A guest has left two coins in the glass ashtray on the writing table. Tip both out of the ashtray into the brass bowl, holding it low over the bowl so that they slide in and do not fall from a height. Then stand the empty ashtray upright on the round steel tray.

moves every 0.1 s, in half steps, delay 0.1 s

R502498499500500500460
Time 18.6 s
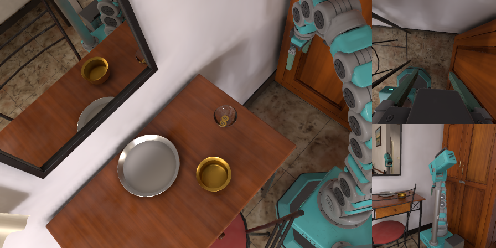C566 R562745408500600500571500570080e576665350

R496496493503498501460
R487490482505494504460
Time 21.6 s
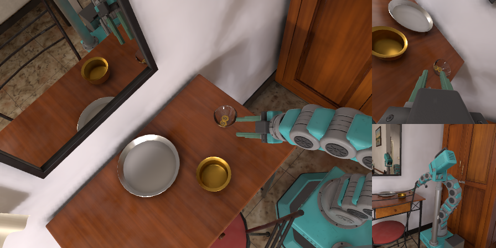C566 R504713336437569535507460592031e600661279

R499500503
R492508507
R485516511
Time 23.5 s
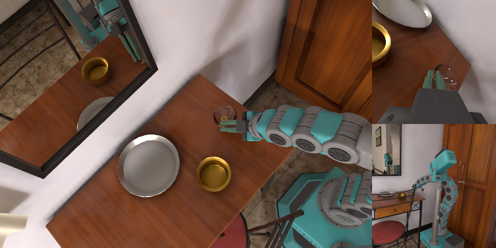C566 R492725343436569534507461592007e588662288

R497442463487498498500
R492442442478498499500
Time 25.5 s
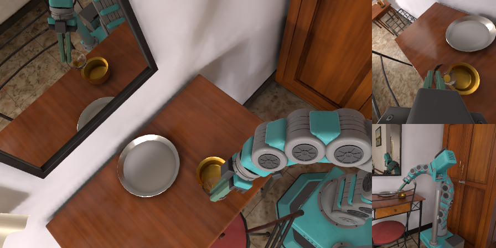C566 R483705285444579475502532595007e581654287

R498496513468498498500
R498496513467498496500
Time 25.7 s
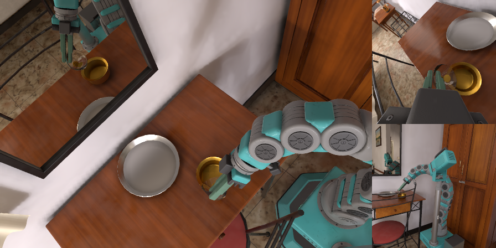C566 R483705286445576467503542591007e580654294

R497498515466498494500
R498500517465498495500
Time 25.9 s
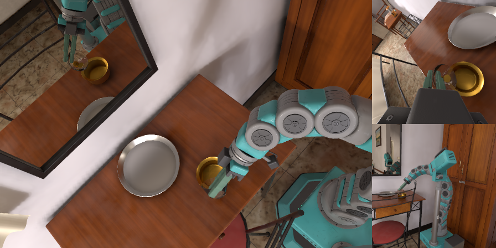C566 R482704287446574460503550587007e579654302

R499498519463496496500
R499496522465496495500
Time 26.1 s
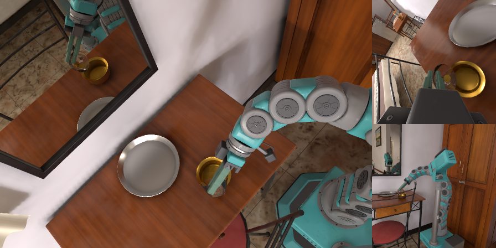C566 R482705289448567447504563577007e577656310

R497498523465498495500
R497500523465498495500
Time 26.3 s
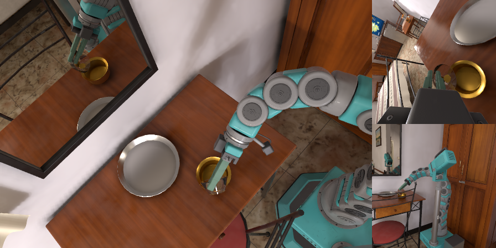C566 R482704291450560438504573568007e576659319

R500500521465498495500
R499500519466498497500
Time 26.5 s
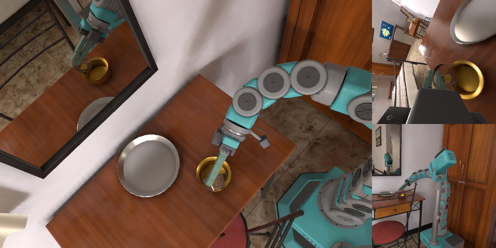C566 R481705294452552430505582558007e574662327

R499502519466498497500
R499504519465498495500
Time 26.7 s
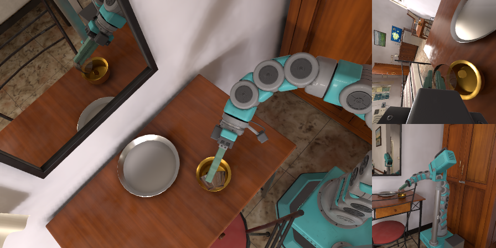C566 R481705296453543423506588546007e573666335

R499502519465498495500
R499500519467498496500
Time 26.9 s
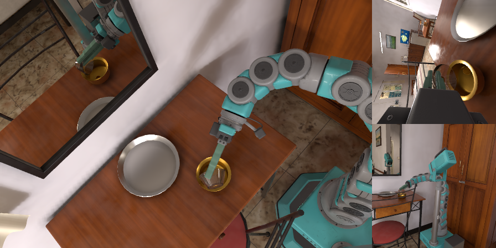C566 R480706298454534418507594534007e571672342

R499500519467498496500
R499502519470498497500
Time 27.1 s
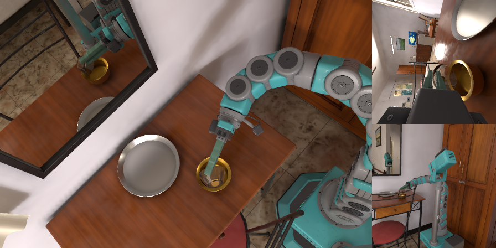C566 R480706300455524414509597522007e570677347

R499500514477498497500
R500498507487500498500
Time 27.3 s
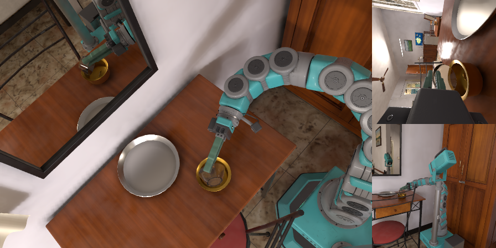C566 R480706302456514411510599511007e569682353

R501498502493500500500
hold
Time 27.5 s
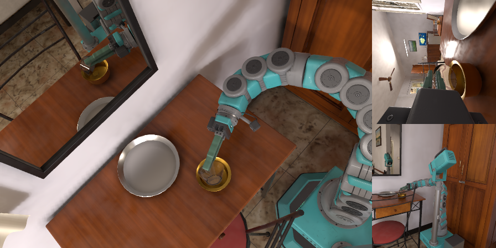C566 R480706303457510410511599505007e568684355

R503498501
hold
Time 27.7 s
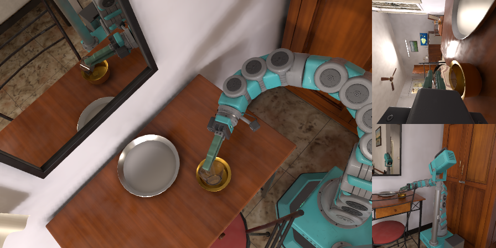C566 R479706303457508410511599504007e568685355

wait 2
R503496498
hold
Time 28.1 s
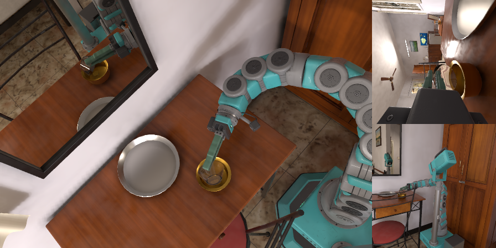C566 R480706303457508410511599504007e568685355

R503496498
hold
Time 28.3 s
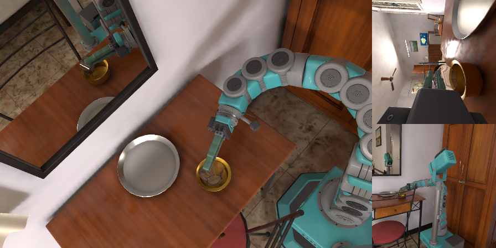C566 R480706303457508410511599504007e568685355

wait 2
R502492499505500501500
R501484497512498505500
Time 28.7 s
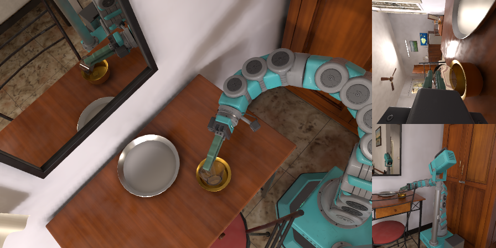C566 R480706303457508410511599504007e568685355

R496476498519496509500
R487470498526496513500
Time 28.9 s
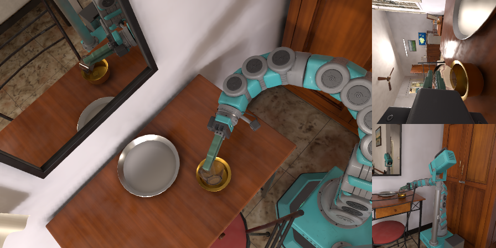C566 R480705303457512410510599509007e568682353

R478472499530496515500
R472478500531496517500
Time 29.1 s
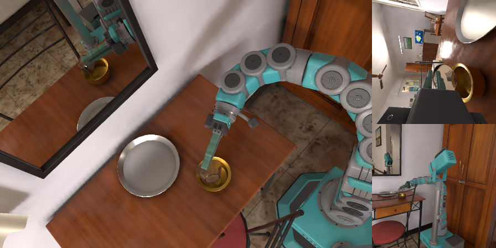C566 R478702303458519411505598519007e566678350

R468488500532496516500
R466492501532496516500
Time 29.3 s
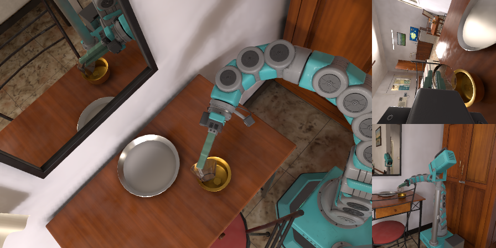C566 R476700303459526413501596528007e562674347

R468498500532496516500
R468500500532496516500
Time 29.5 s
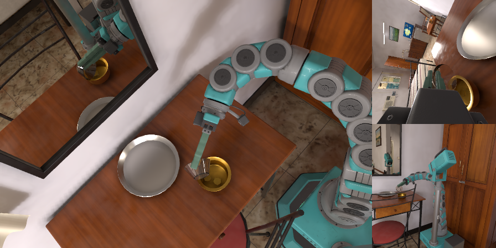C566 R471699303458536417493590543007e558671344

R468502500532496516500
R469504502532496516500
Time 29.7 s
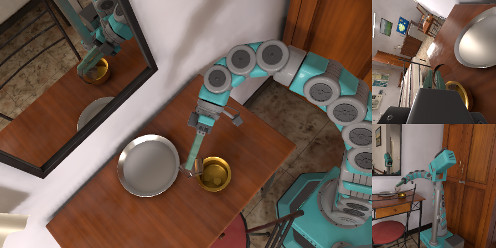C566 R467699303458544421487583554007e555668341

R469504502533496518500
R469504502533496518500
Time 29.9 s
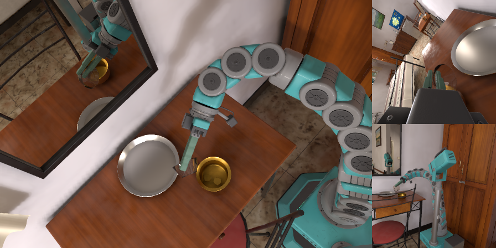C566 R463700303456551426481575563007e552667337

R469508502534496515500
R469508502534496515500
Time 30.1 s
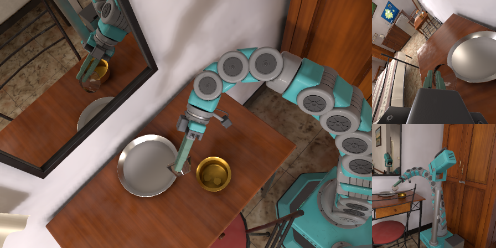C566 R460700303454558432475565572007e550665333

R467508503535496517500
R468510505533496518500
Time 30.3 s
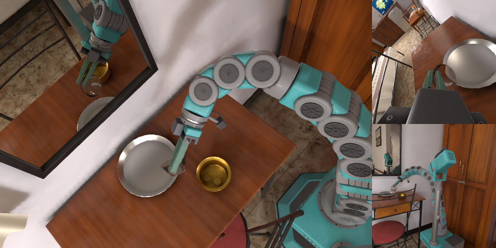C566 R456702303453564439471554579007e547663329

R470512504533496518500
R470512504535498517500
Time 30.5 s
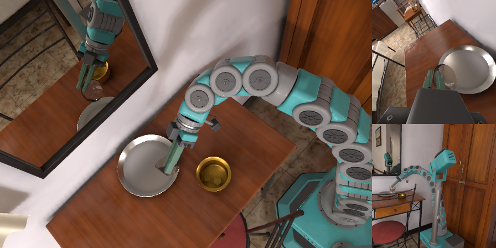C566 R452703304450568446466541584007e546662325

R468512505535498517500
R471516506534496515500
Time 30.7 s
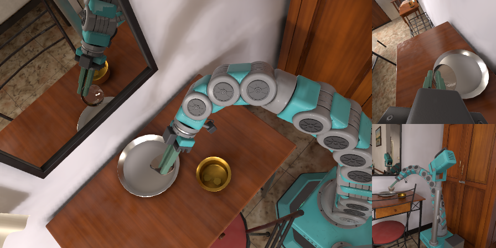C566 R448705304446571455463528588007e545661320

R471518506533496518500
R473522505535496517500
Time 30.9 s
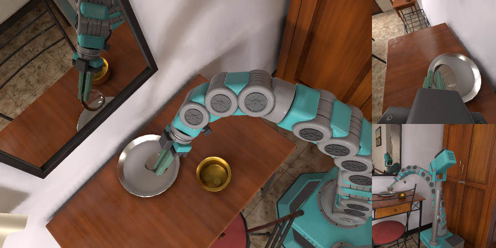C566 R446706305444573461461518590007e544661316

R473524505535496517500
R474528506534496515500
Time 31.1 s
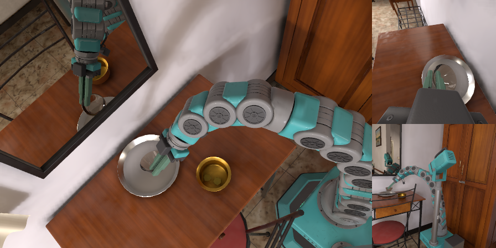C566 R442709305440574469458504591007e544661311

R476532507534496515500
R478536506534496515500
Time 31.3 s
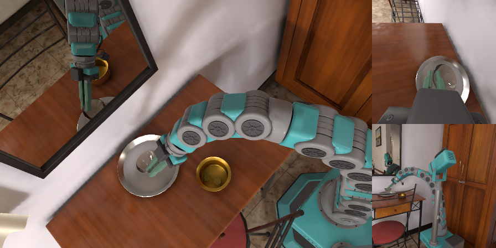C566 R438712306435573479456486589007e544661307

R484534505530498515500
R491534505523498512500
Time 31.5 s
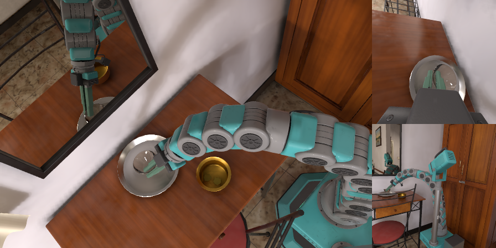C566 R435716306432572487455473585007e543662303

R495528503513500506500
R498526501505500501500
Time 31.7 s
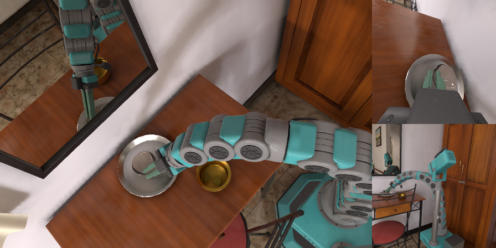C566 R434720307428569493456463582007e544663300

R498516501
R501508502
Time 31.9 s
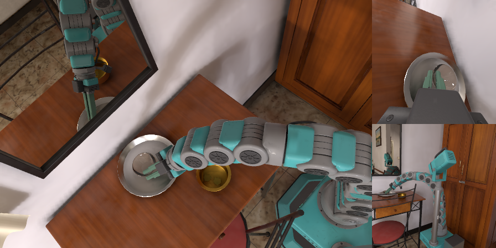C566 R433724307428569495456461581007e543665299

R503502501
hold
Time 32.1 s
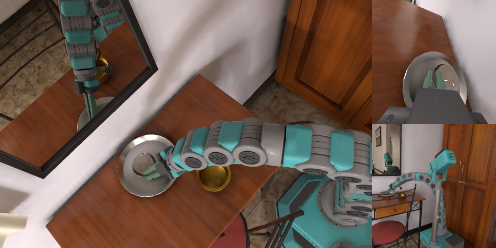C566 R433725307428569495456461581007e543665300

hold
hold
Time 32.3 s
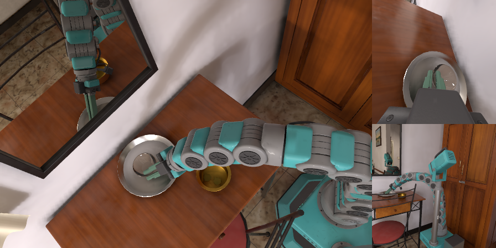C566 R433725307428569495456461581007e543665299

R502500499500500500524
hold
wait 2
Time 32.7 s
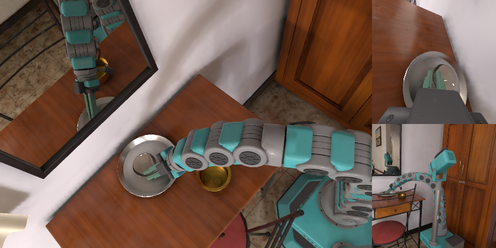C566 R433725307428569495457460581007e543665299

hold
hold
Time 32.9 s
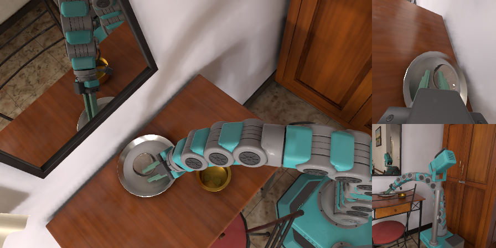C566 R433725307428569495456460581024e543665299

hold
hold
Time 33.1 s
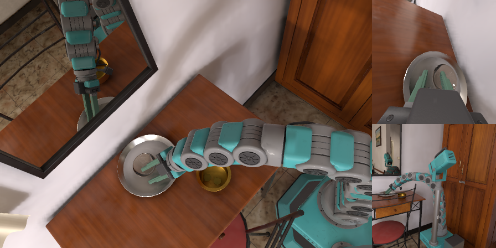C566 R433725307428569495456461581031e543665299

R505494501
R512488500
R522478501500500500540
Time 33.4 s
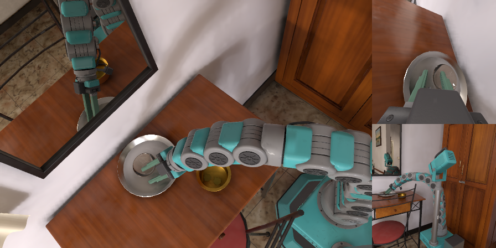C566 R433725307428569495456461581031e543665299

R533466501500500500540
R541456504500500500540
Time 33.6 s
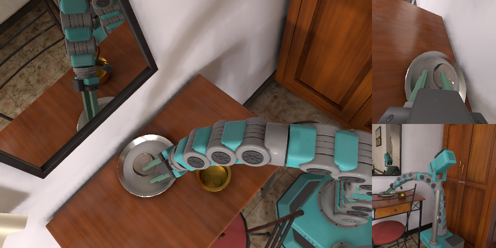C566 R435723307428569495456461581031e545664299

R546446503500500500540e541480487
R546442503500500500540
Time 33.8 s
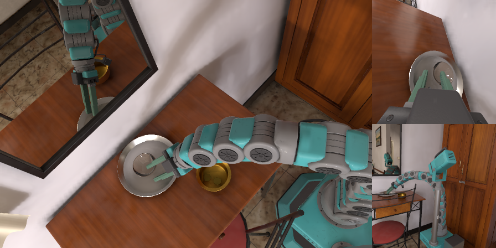C566 R440718307428569495456461581031e550662299

R543446503500500500540
R532458502499500498532
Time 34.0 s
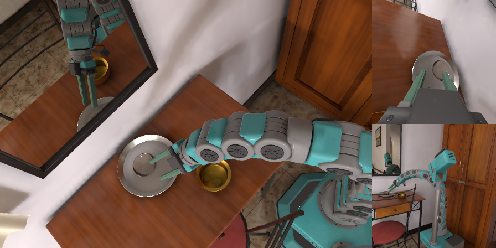C566 R443714308428569495457460581043e555660297

R520472502499500498500
R511486503
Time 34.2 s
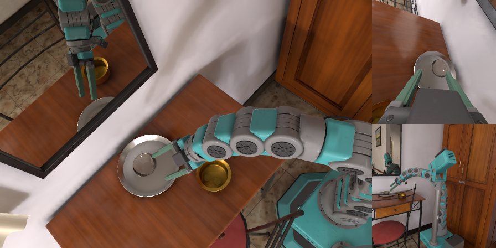C566 R448707308428569495457460581065e558658297

R505494501
hold
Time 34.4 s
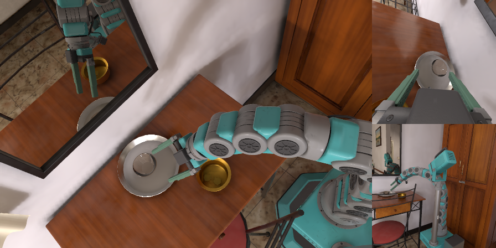C566 R449706308428569495457461581079e559657297

hold
hold
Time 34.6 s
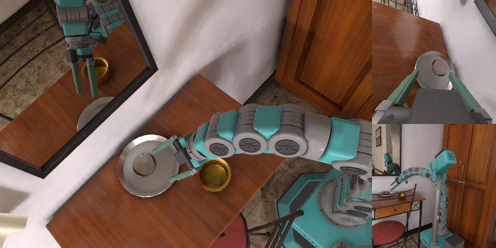C566 R449706308428569495457461581079e559657297

hold
hold
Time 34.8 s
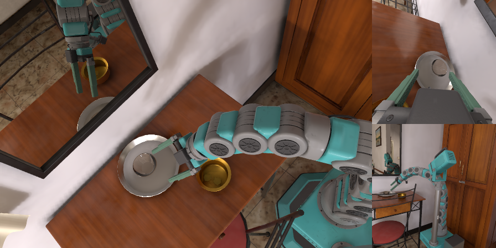C566 R449706308428569495457461581079e559657297

hold
hold
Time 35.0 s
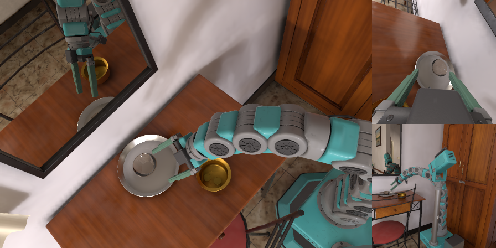C566 R449706308428569495457461581079e559657297

hold
hold
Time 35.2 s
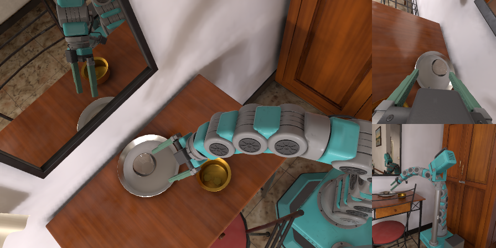C566 R449706308428569495457461581079e559657297

done
